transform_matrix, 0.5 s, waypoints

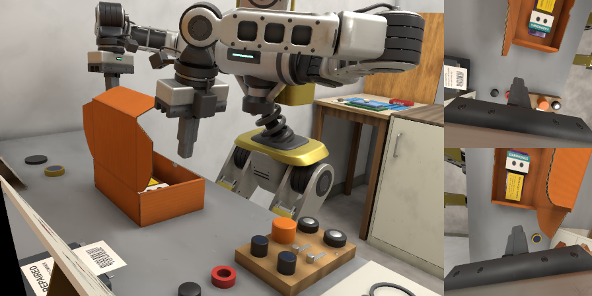R 398 -164 196, 8 15 -99, 95 30 12, 0. L 462 209 187, -2 -17 -98, -100 8 0, 0. Base. Camera 850 695 391, -67 -68 -30, -73 69 5
right matrix: -0.316 0.945 0.082 0.398 0.941 0.302 0.151 -0.164 0.118 0.125 -0.985 0.196; gripper: 0.000
left matrix: -0.081 -0.997 -0.016 0.462 -0.981 0.083 -0.173 0.209 0.174 0.002 -0.985 0.187; gripper: 0.000
base: 0.000 0.000 0.000

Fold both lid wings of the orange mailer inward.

right matrix: 0.067 0.998 0.017 0.462 0.984 -0.068 0.164 -0.195 0.165 0.005 -0.986 0.191
left matrix: -0.082 -0.997 -0.014 0.497 -0.983 0.083 -0.164 0.184 0.165 0.001 -0.986 0.191
